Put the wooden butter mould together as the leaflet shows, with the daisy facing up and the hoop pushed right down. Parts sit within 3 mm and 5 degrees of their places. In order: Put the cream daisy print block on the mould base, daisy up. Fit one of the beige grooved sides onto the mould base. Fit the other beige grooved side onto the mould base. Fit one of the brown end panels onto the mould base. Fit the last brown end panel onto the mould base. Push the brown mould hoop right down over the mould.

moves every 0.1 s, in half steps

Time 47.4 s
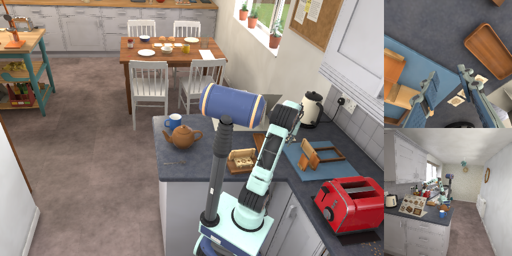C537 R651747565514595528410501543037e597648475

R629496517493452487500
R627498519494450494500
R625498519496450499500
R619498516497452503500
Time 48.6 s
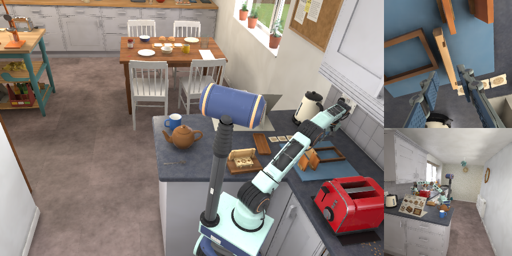C537 R696745571495596528401500484037e636675490

hold
hold
R497500500
hold
hold
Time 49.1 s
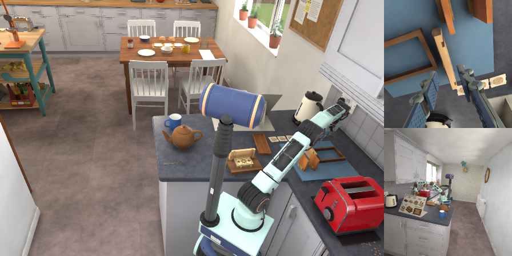C537 R695745571495596528401500484037e636675490

hold
R501520507
R500540514
R499556518
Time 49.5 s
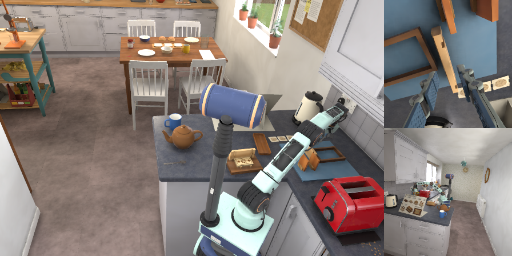C537 R695751573495596528401500484037e637677491

R497554517501500499500
R496548513
R497538511
R500520506
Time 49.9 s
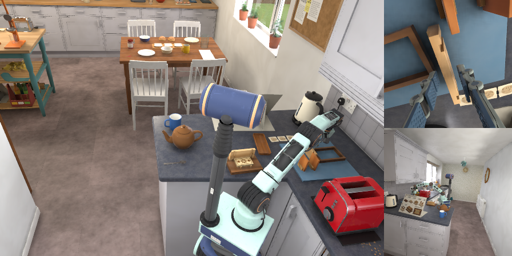C537 R695761576496596529401500484037e638680494

hold
R500500500
R500500500500500500463
hold
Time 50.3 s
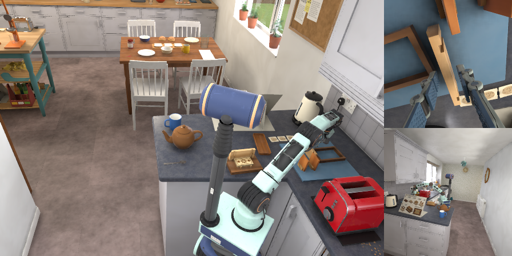C537 R695761576496596529401500484032e638680494

hold
hold
hold
hold
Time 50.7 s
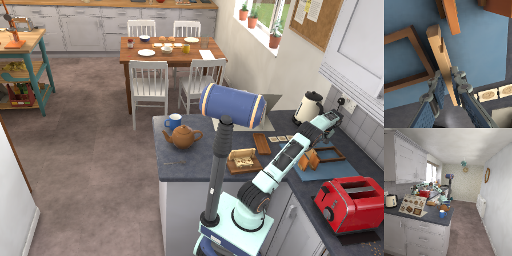C537 R695761576496596529401500484013e638680494

R500496500
R500482500
R500466500
R499448501
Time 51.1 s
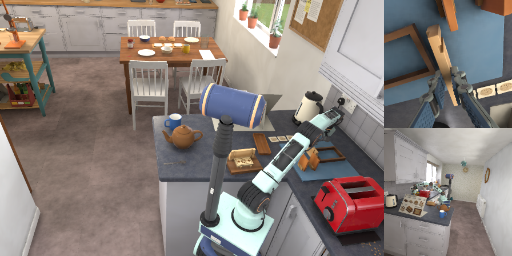C537 R695756576496596529401500484013e637679493

R500438500
R500446500
R500464500
R500484500
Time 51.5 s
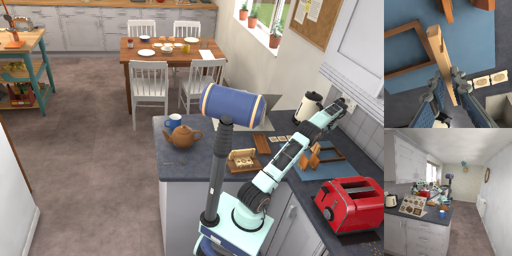C537 R695746576496596529401500484013e636678493

hold
R500500500
hold
R497498503
R482496510499506501500
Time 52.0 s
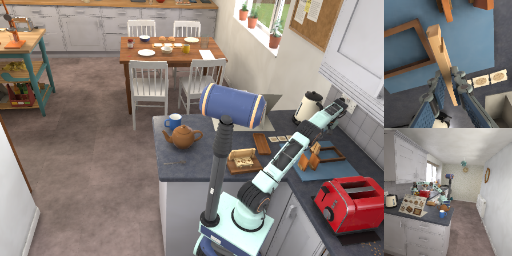C537 R694746577496596529401500485013e636678494

R462490519496514501500
R435484532492526500500
R410480537492536500500
R391482522490544499500
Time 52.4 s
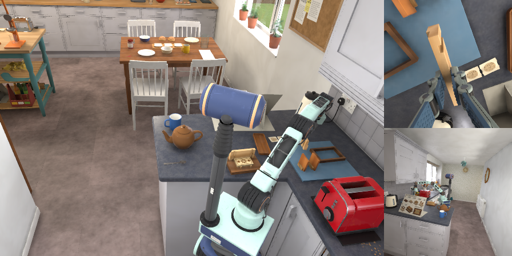C537 R678743583501597524400499507013e627672497

R383484497489550500500
R384488470492552500500
R389494450493550499500
R393498434494548497500
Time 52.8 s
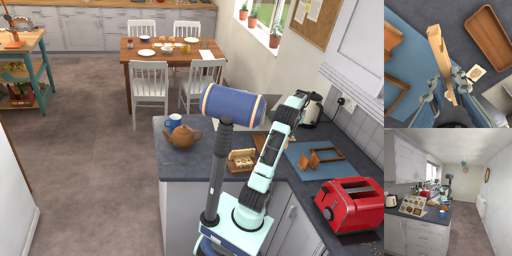C537 R653741576510598517410502543013e606657491

R398502424496548499500
R402504420496546499500
R403506419497544497500
R403508421499544496500
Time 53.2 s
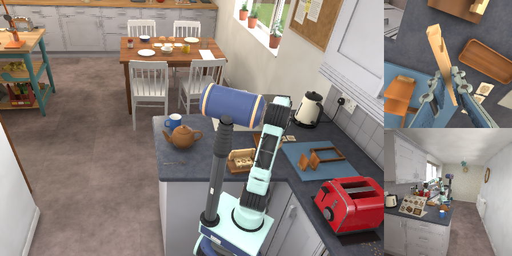C537 R632742558518598512430504571013e590647475

R402508423500544497500
R398510427501544499500
R395510436503542497500
R394508448504542496500
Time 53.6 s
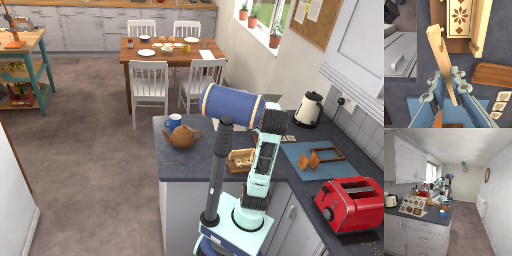C537 R609745543524597509456503590013e582643459

R396508460504540496500
R415518472503532497500
R440528483501522499500
R469536492501512501500
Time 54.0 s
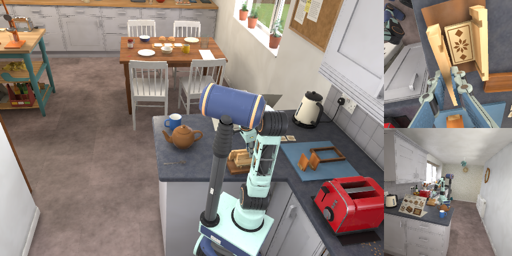C537 R593749538528596506476501597013e580642455

R487536499500504503500
R497522500
hold
hold
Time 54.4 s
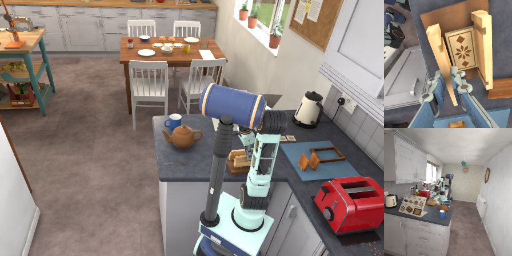C537 R592753537527596505477501597013e580642458

hold
hold
hold
R500510503501502499500
R500520506
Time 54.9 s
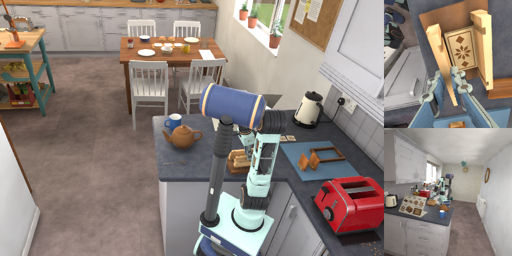C537 R592755538528596506478501598013e580642458

R501522504
R501520501
R500520500
R500520500
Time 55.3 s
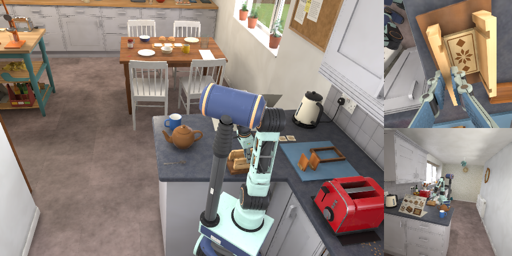C537 R593759538528596506478501597013e580643462

hold
R500508500
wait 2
R500504500
R500504500500500500517
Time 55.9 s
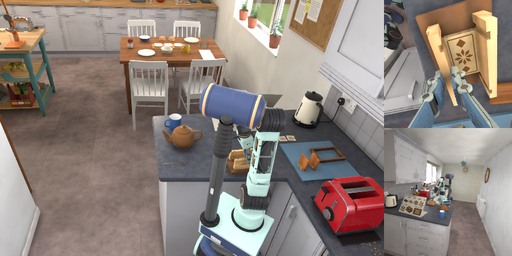C537 R593759538528596506478500597013e580643462

R500502500
hold
hold
R500496500
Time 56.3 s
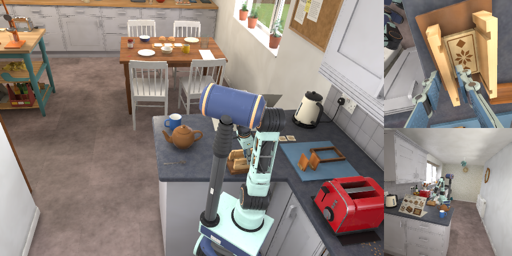C537 R593760538528596506478500597030e580643462

R496482499
R490464499
R491452497500498500500
R503454497499492501500
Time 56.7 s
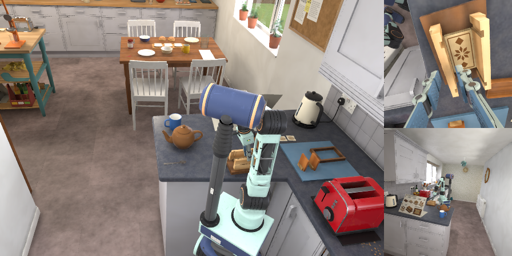C537 R591751538528596507476500597030e580642458

R531468500499480501500
R558484501500470503500
R585492502499458504500
R606492503499448504503
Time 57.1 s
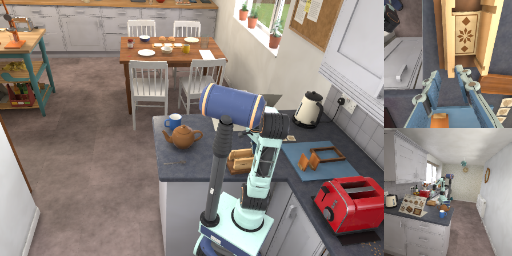C537 R606748538523597512452500587030e581642452

R615492503500444503500
R616490502501442501500
R617490503503440500500
R620492503503438500500
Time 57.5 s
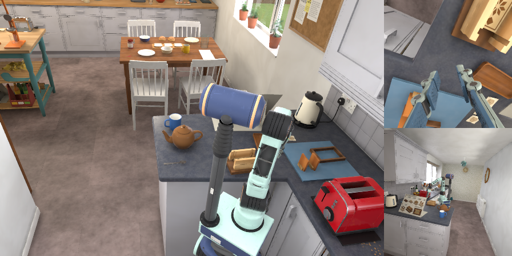C537 R628746539515597521423498563033e584642452

R620492503501438499500
R620490503503440497500
R617492503503440497500
R616492502503440497500
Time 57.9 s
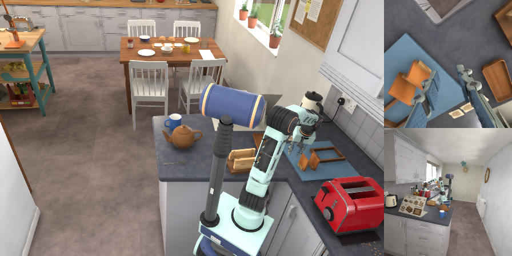C537 R658744540503596527402498518033e592644465

R606492503503446497500
R593494502504454496500
R568496502504466496500
R544498501503478497500
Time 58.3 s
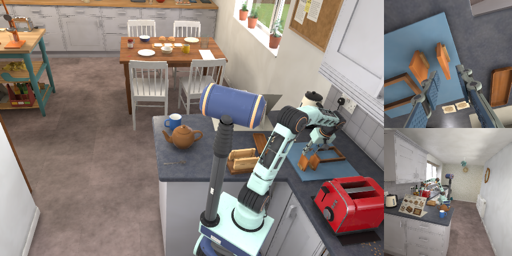C537 R676742540496596529401500487033e606650476

R520498500501490499500
hold
hold
hold
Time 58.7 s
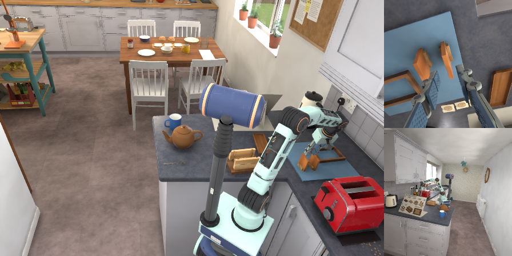C537 R677742540495596529401500484033e608651476

R500516506500498500500
R500532511
R499544516
R497548514
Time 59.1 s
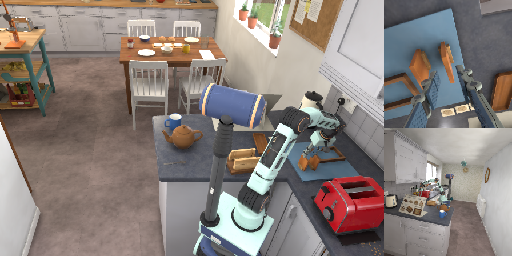C537 R677749543495596529401500483033e610653479

R497548514500498497500
R497546514
R497538511
R500528508
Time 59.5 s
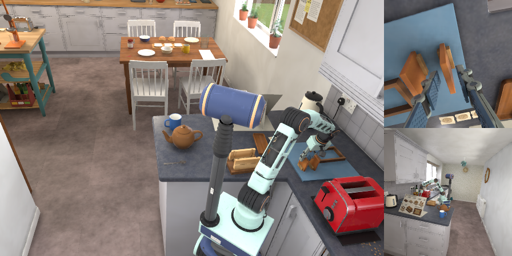C537 R677758545496596528402501482033e612655482

R500516506
hold
hold
R499500499500500500467
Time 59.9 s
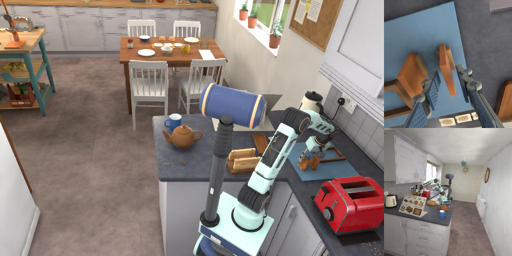C537 R677760546496596529402501483033e613656483

R500500500
hold
hold
hold
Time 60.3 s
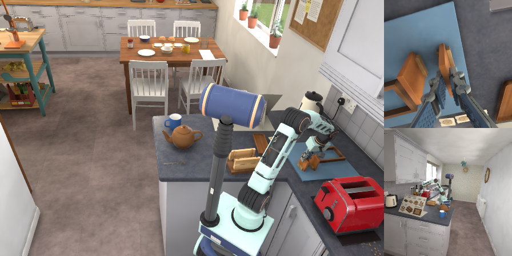C537 R677760546496596529402501482009e613656483

hold
R500498500
R500484500
R500466500
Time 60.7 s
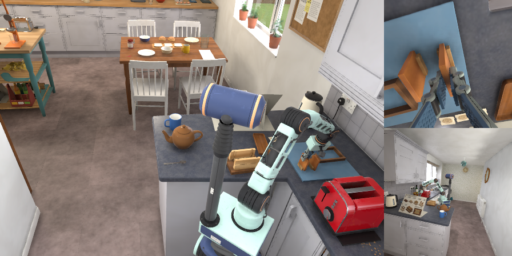C537 R677758546496596529402501482009e613655482

R500452500
R500448500
R500454500
R500468500
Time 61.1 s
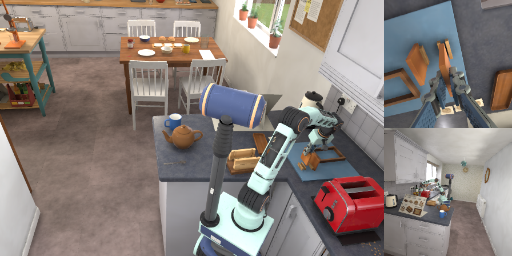C537 R676747546496596529402501483009e610653480

R500484500
hold
hold
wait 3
R501502499
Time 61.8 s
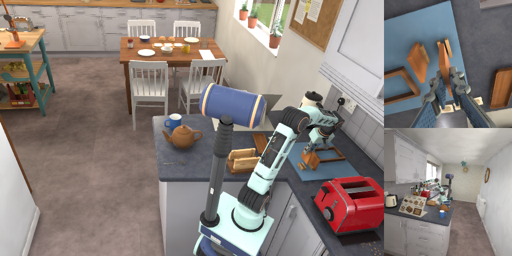C537 R676746546496596529402501483009e610653479

hold
hold
hold
R480492500
R458484500500500497500
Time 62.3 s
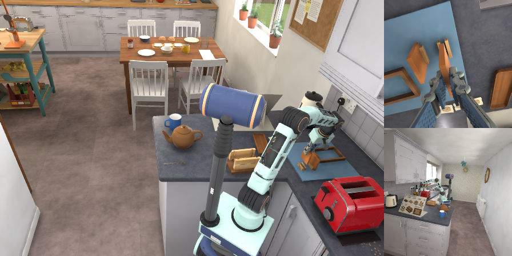C537 R675746546495596529402501482009e609652479

R431474499500500492500
R409468498499500490500
R395462498499500490500
R388460499497500492500
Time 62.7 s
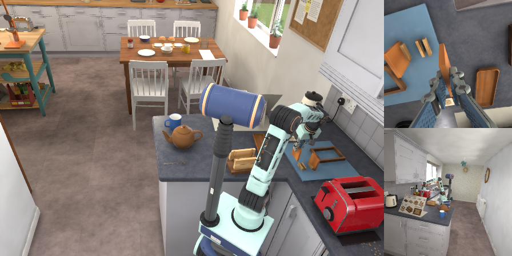C537 R657739545503596529402508483009e595645467

R385462499497500494500
R380466499499498496500
R380474499
R380480499499498499500
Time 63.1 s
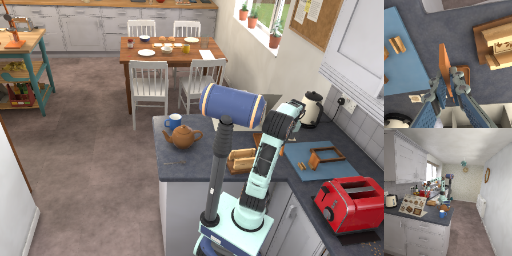C537 R634733545507596528402512482009e584642452

R380486499497498503500
R380492499499496507500
R377498499499496510500
R378502498500496511500
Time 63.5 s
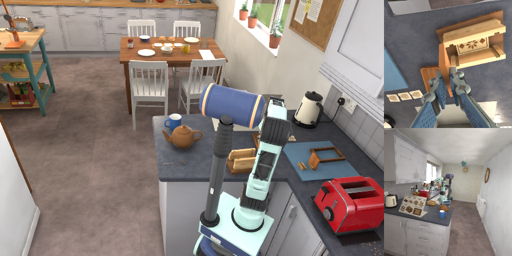C537 R608730545505596528402511481009e580642443

R383506499502496513500
R393508501502496513500
R415518501
R442528499500498506500
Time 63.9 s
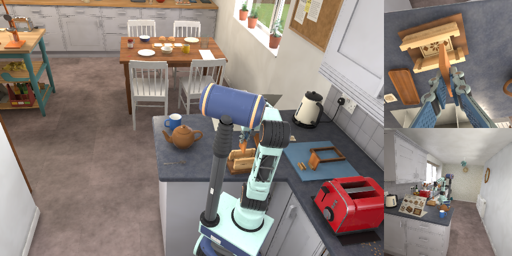C537 R581732544497596528402503478009e578642440

R469534500500498506500
R489534500
R499522501
hold
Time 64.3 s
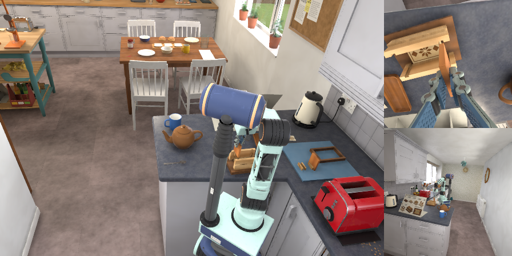C537 R577739544494596528403501477009e579642442

hold
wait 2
R503508497
R503516494
R501520496501500501500
